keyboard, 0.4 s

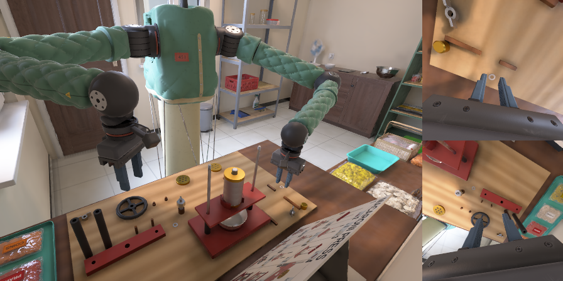R -182 334 402, 0 100 0, -29 0 -96, 41. L 294 534 643, 0 100 0, -72 0 70, 26. Base. Camera 571, 1 49 87, 100 -3 0

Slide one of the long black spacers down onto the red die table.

R> a62 f40 s16 q2
